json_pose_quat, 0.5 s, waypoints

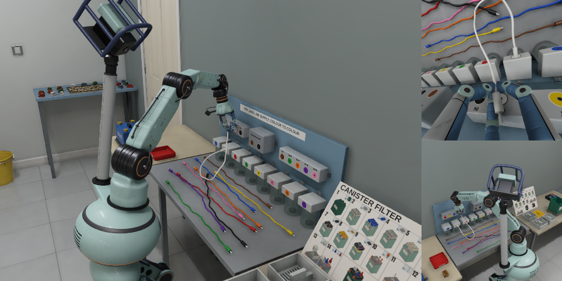R 550 224 235, 12 -26 -96, 74 66 -8, 0, tips 0 1 143, 3 11 143, -6 5 148. Base. Camera -397 -1257 871, 46 81 -37, 87 -49 0
{"arm": {"position": [0.550, 0.224, 0.235], "rotation": [0.109, 0.399, 0.905, -0.093], "gripper": 0.000, "thumb": [0.000, 0.001, 0.143], "index": [0.003, 0.011, 0.143], "middle": [-0.006, 0.005, 0.148]}, "base": [0.000, 0.000, 0.000]}

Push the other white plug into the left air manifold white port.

{"arm": {"position": [0.563, 0.224, 0.235], "gripper": 0.060, "thumb": [0.000, 0.034, 0.112], "index": [-0.031, -0.017, 0.098], "middle": [0.039, -0.022, 0.085]}}
